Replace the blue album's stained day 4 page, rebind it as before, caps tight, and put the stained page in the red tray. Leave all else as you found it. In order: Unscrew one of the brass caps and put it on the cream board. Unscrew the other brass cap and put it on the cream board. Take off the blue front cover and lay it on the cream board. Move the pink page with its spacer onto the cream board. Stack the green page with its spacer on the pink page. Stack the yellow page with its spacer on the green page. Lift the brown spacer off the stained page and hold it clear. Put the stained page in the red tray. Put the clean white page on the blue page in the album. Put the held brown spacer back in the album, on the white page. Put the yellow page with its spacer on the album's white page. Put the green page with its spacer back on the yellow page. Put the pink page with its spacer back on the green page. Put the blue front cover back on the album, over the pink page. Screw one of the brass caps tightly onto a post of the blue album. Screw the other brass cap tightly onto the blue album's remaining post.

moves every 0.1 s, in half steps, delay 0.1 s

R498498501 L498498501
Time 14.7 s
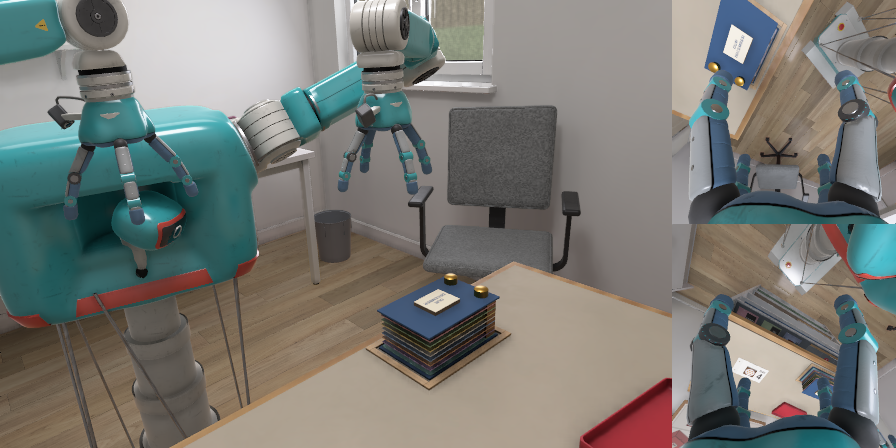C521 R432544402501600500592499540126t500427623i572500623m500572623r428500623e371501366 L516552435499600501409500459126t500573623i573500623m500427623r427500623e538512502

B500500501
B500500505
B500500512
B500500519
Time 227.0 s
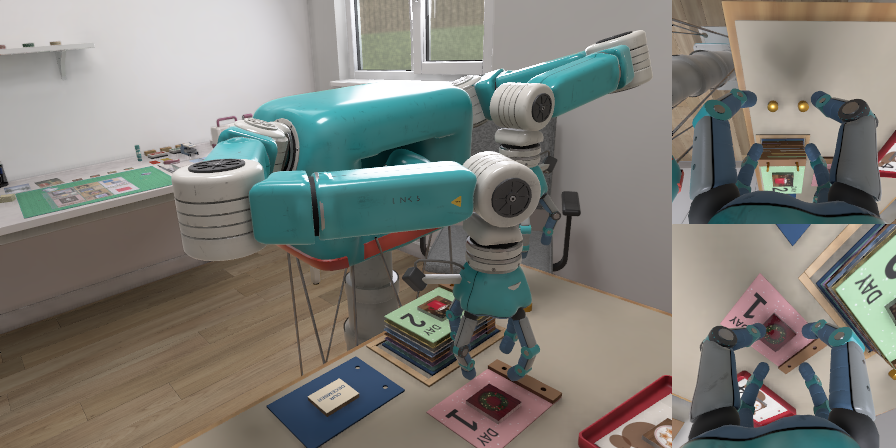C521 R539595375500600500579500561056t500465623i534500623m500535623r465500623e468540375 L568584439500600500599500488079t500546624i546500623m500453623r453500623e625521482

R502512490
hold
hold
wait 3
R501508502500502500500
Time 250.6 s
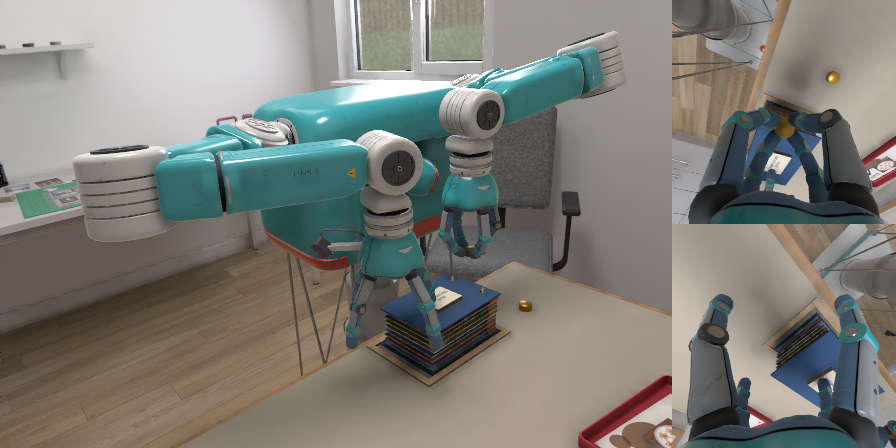C521 R512589395501600500578499562126t500427623i572500623m500573623r428500623e442534378 L545583430500600500596500528016t500516621i515500620m500487620r486500620e608520470

L468494480
Rm500494503 L487496491
L497498499498500501500
Rm500494502
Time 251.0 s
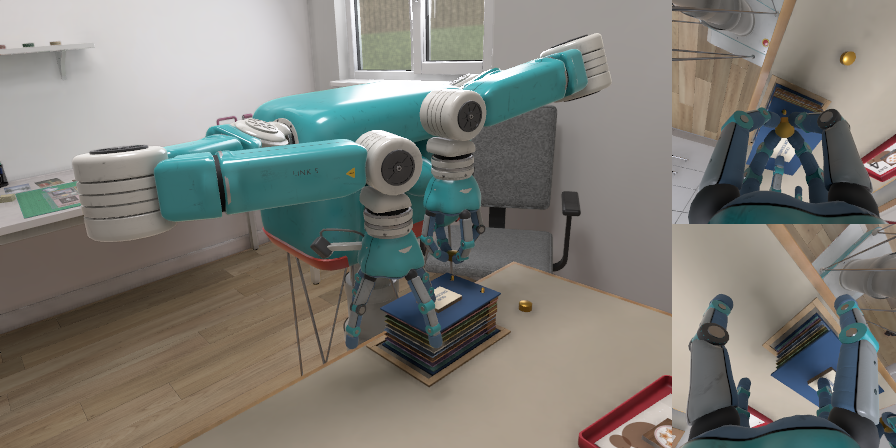C521 R512589395501600500578499562126t500427623i572500623m500573624r428500623e442534378 L540583426500600500596500529016t500516621i515500620m500487620r486500620e599520466

hold
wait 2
Rm500495501
hold
hold
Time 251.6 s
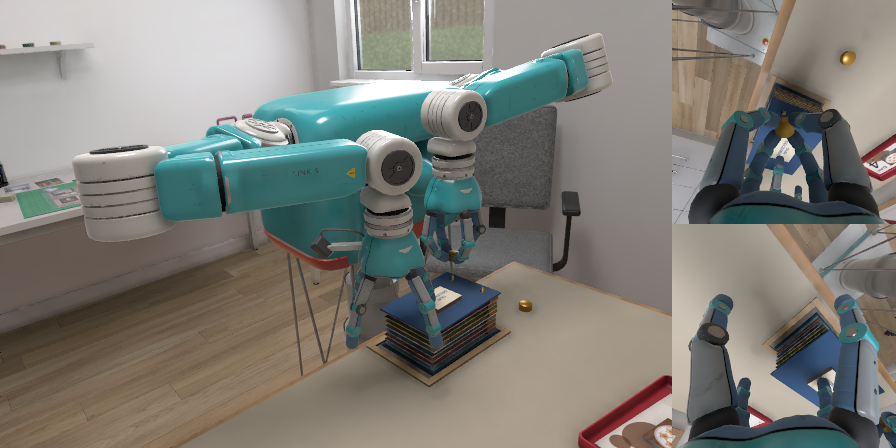C521 R512589395501600501578499562126t500427623i572500623m500572623r428500623e442534378 L540583427500600500596500529016t500516621i515500620m500487620r486500620e600521466

L498506501
L498518501r508500496
L498526501500502500500
Rm500495502 L499528503
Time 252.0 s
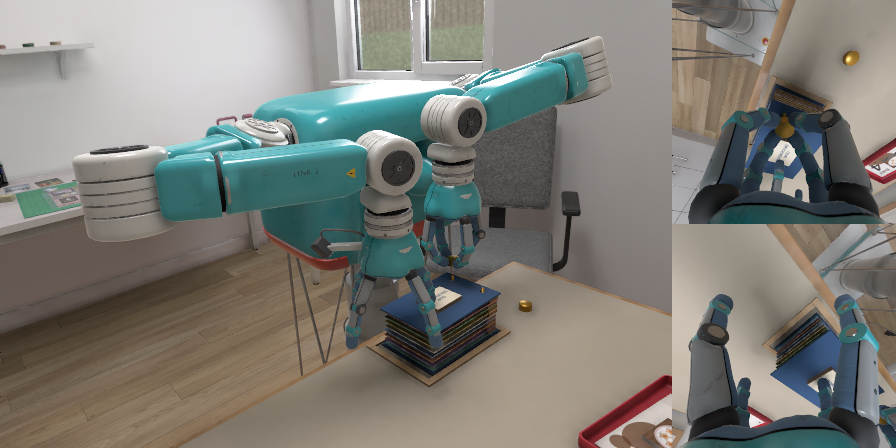C521 R512589395501600500578499562126t500427623i572500623m500573623r428500623e442534378 L540586426500600500596500529016t500516621i515500620m500487620r486500620e600522466

L499522503
L498514501
hold
L500500500
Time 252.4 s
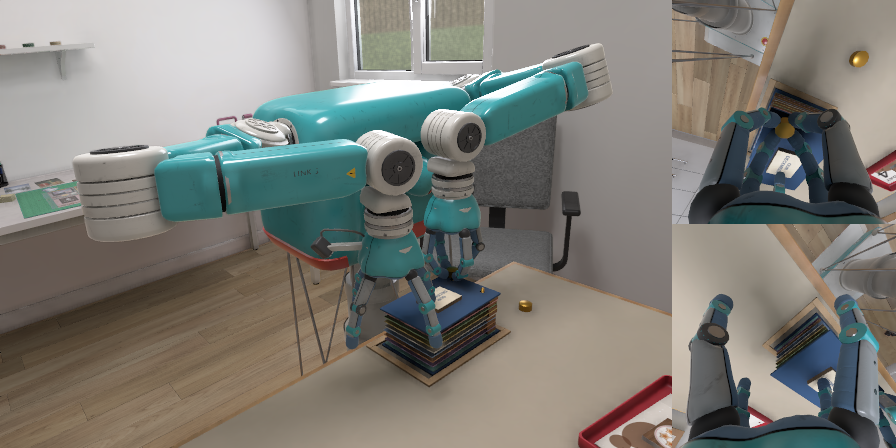C521 R512589395501600500578499562126t500427623i572500623m500573623r428500623e442534378 L539590427500600500596501529015t500516621i515500620m500487620r486500620e600524465

hold
Rm500495503
L500500500502504499500
L500500500502516499500
Rm500495502 L500500500500534500500
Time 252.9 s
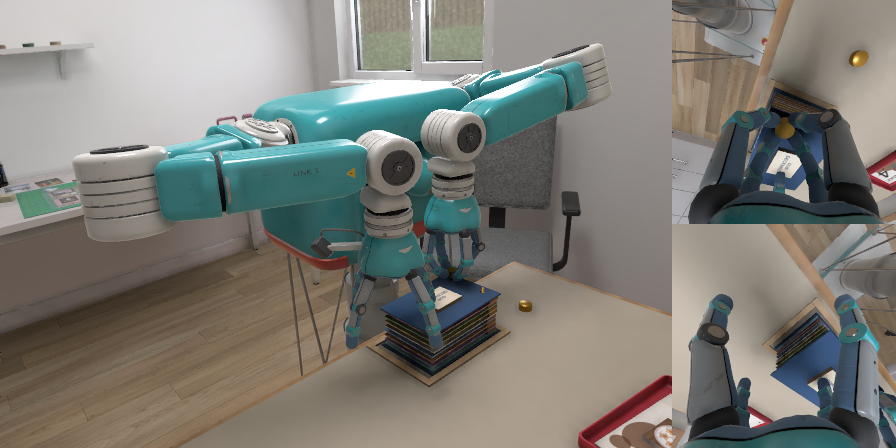C521 R512589395501600500578499562126t500427623i572500623m500573623r428500623e442534378 L540590427500600500596500527015t500516621i515500620m500487620r486500620e600524465

L500500500499566498500
L501500502499594498500
L498500501500608500500i490500495
L500500500502610499500
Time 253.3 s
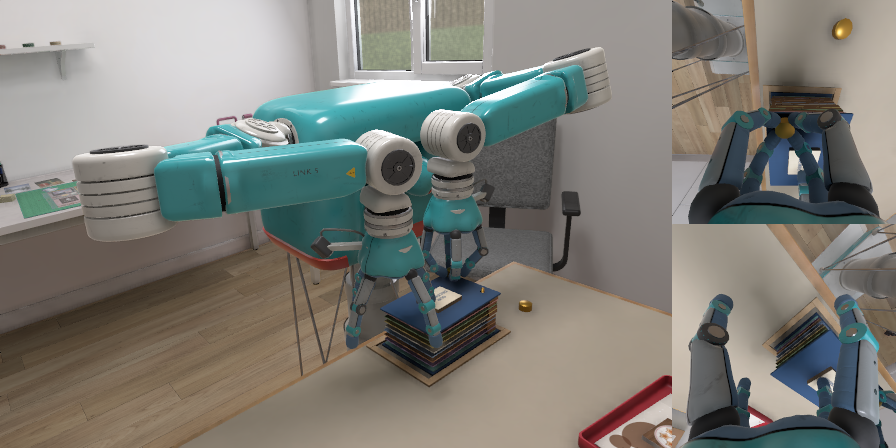C521 R512589395501600501578499562126t500427623i572500623m500572624r428500623e442534378 L540590427500600500598500482015t500516621i514500620m500487620r486500620e600526465

L501500502501610497500
Rm500495501 L501498502499608498500
L499496503500608500500
L498498501500610500500
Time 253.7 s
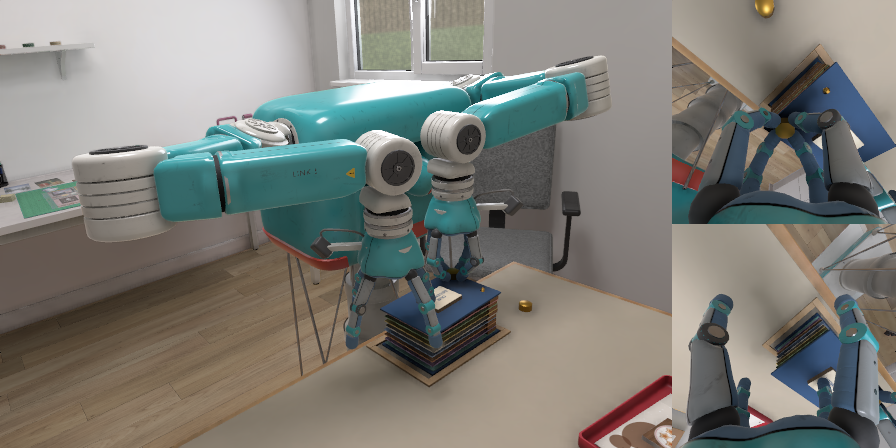C521 R512589395501600501578499562126t500427623i572500623m500573623r428500623e442534378 L540590427500600500544500410015t500516621i514500620m500487620r486500620e601529465

L500498500499608498500
L500496500499608498500
L498496501502608499500
L499496503502608499500
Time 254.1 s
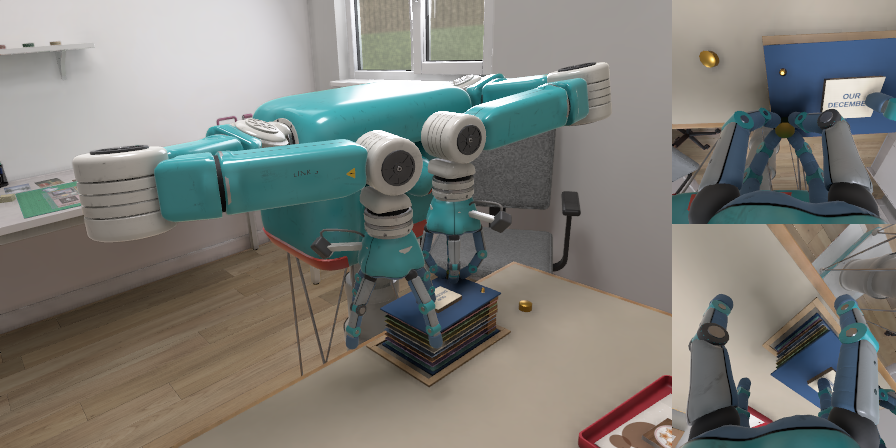C521 R512589395501600501578499562126t500427623i572500623m500573623r428500623e442534378 L540591426500600500473500404016t500516621i514500620m500487620r486500620e601531464

L499496503500610500500
L498496501499610498500
L498496501499608498500
L499496503500608500500
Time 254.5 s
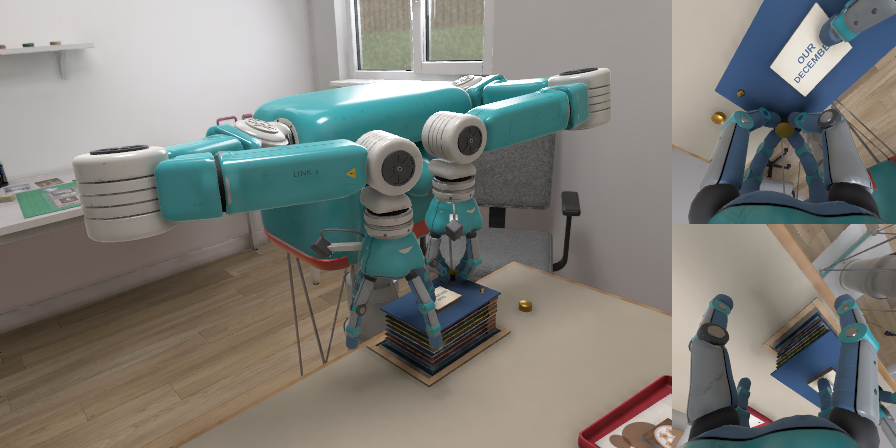C521 R512589395501600501578499562126t500427623i572500623m500573623r428500623e442534378 L540591426500600500411500454016t500516621i514500620m500487620r486500620e601533464

L499496503502610499500
Rm500495503 L499496503501608497500
L499496503500608500500
L499496503500610500500
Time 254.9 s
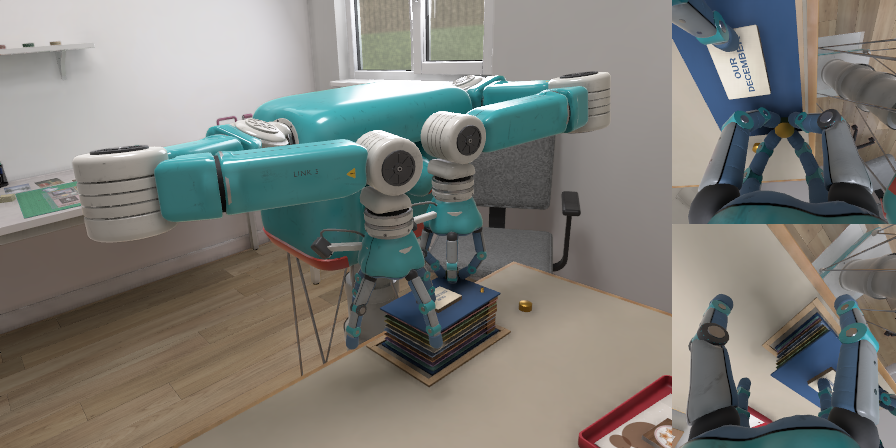C521 R512589395501600501578499562126t500427623i572500623m500573623r428500623e442534378 L540591426500600500406500534016t500516621i515500620m500487620r486500620e601534464

L499496503501610497500
L499496503501610497500
L500496504502608499500r508499496
L500496504500608500500r508499496
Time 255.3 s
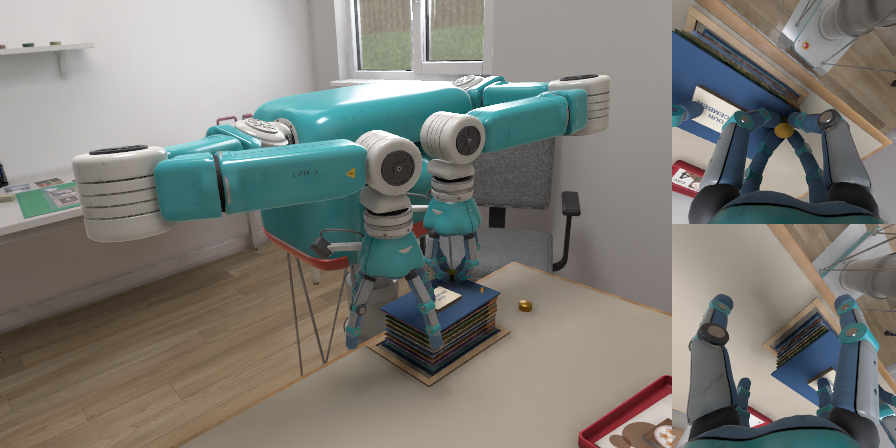C521 R512589395501600501578499562126t500427623i572500623m500573624r428500623e442534378 L539591426500600500462500592016t500515621i515500620m500486620r486500620e601535464

L501496502500610500500i489499494m500509495r508499496e499512498
Rm500494501 L501496502502608499500t500496498i490499494r508499496
L502496504499608498500i490499494r508499496
L502494504499602498500i490499494r508499496
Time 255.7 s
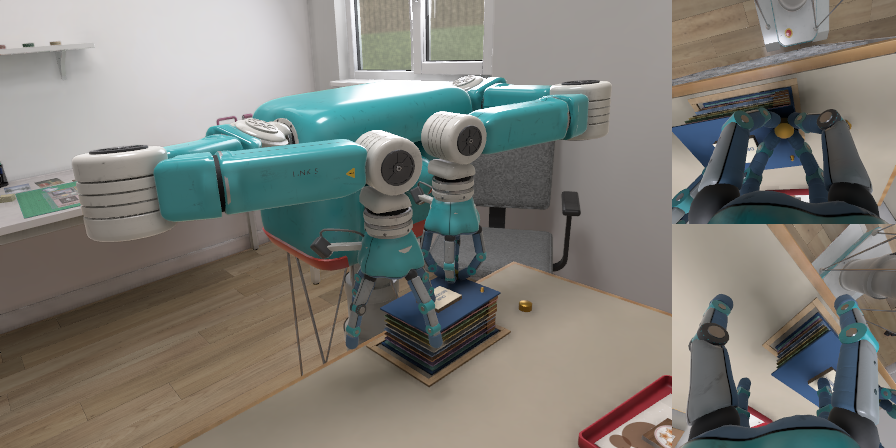C521 R512589395501600501578499562126t500427623i572500623m500573623r428500623e442534378 L539591426500600500541500591016t500515621i514500620m500486620r486500620e601537464

L501494502499564498500i490499495r508499496
L501496502502522499500i490499495r509499496
Li490499495r509499496
Rm500494503 Li490499495r509499496
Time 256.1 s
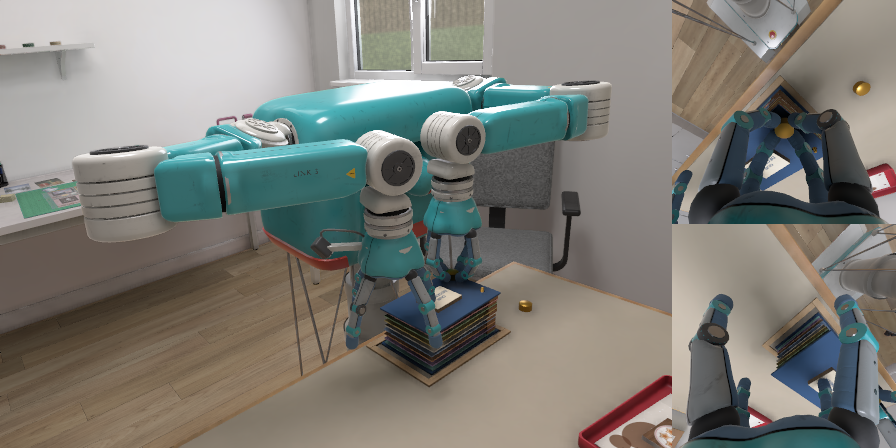C521 R512589395501600501578499562126t500427623i572500623m500573622r428500623e442534378 L539591426500600500580500561016t500515621i514500620m500486620r486500620e601538464

Lt500497499i492499497m500507497r507499497
L501492502499496498500t500499500i497500499m500502499r502500499
L501490502499492498500t500501500i501500500m500499500r499500500
L501490502498484501500t500502500i502500500m500499500r498500500
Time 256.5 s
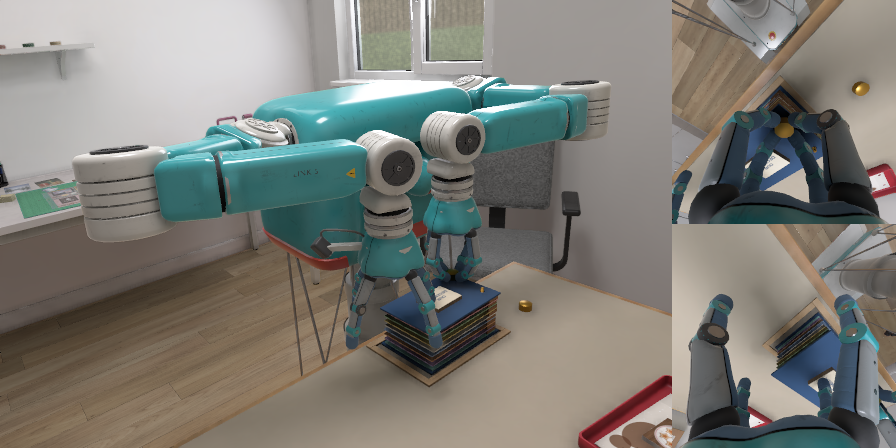C521 R512589395501600501578499562126t500427623i572500623m500573623r428500623e442534378 L539590426500600500578500562018t500516621i515500621m500484621r484500621e601537464

L501492502498472501500i501500499
L501496502500440500500
L500498500500408500500m500501499
L500498500500394500500
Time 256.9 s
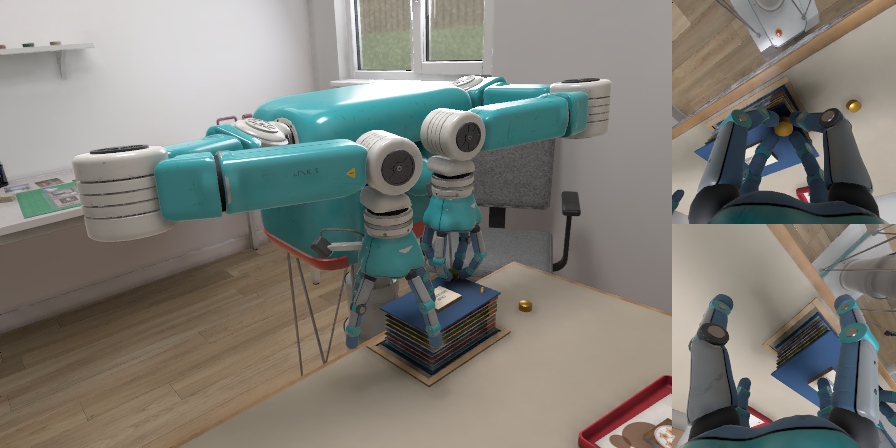C521 R512589395501600501578499562126t500427623i572500623m500573623r428500623e442534378 L540589427500600500553500585021t500517621i517500620m500483621r483500621e601536464

L500498500499390503500
L500498500499390503500m500501499
L501498502500392500500
L499498503500392500500
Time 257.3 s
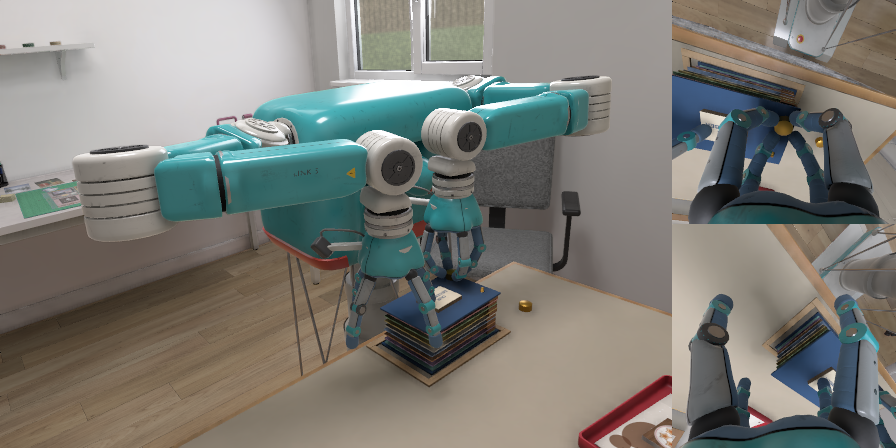C521 R512589395501600501578499562126t500427623i572500623m500573623r428500623e442534378 L540589426500600500474500597020t500517621i517500620m500484620r483500621e601536464

Rm500494502 L498498501500390500500
L500498500498392501500i499500500
L500498500498392501500
L501498502499390503500
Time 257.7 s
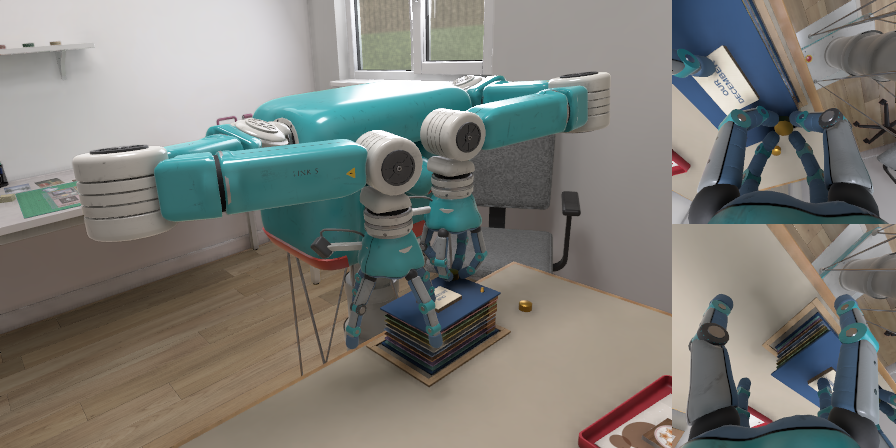C521 R512589395501600501578499562126t500427623i572500623m500573623r428500623e442534378 L540590426500600500412500547020t500518621i517500620m500484620r483500621e601534464

L499498503501390502500
L498498501500390500500
L498498501500392500500t500499500
L498496501498392501500
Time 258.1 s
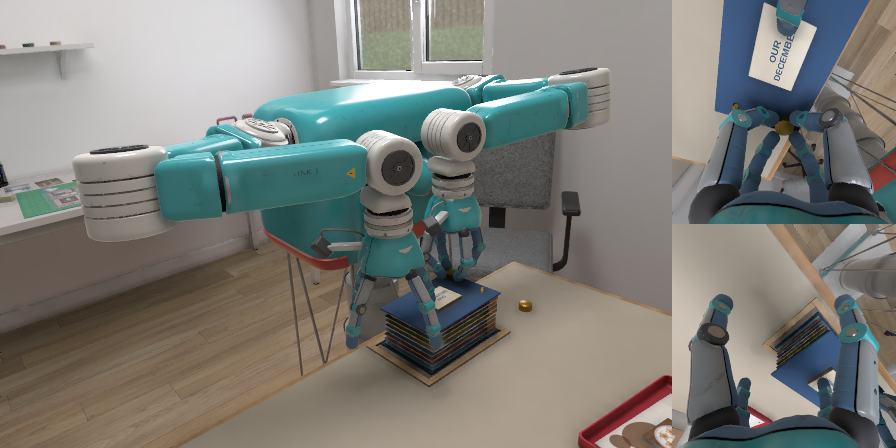C521 R512589395501600501578499562126t500427623i572500623m500573623r428500623e442534378 L540590427500600500406500466020t500518621i517500620m500484620r483500621e601533464

L500496500498392501500
L500498500500392500500
L498498501501390502500
L498498501499390503500
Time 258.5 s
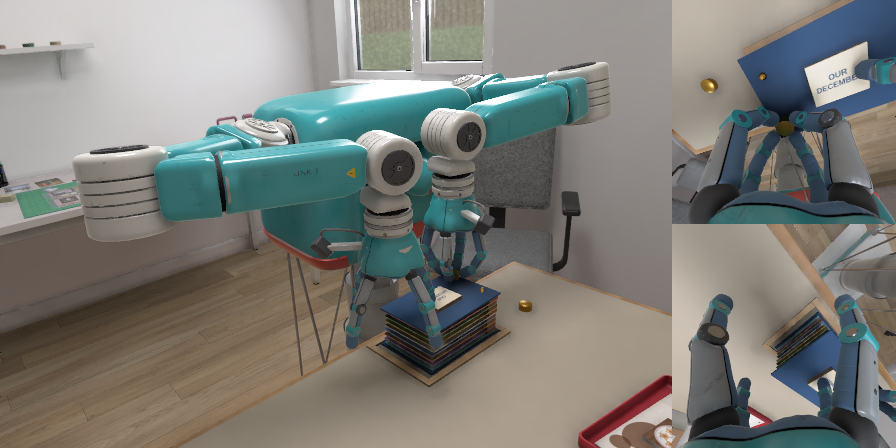C521 R512589395501600501578499562126t500427623i572500623m500573623r428500623e442534378 L540590427500600500460500408020t500517621i516500620m500484620r483500621e601531464

L500498500498390501500
L498498501500392500500
L498496501500392500500
L500498500500392500500
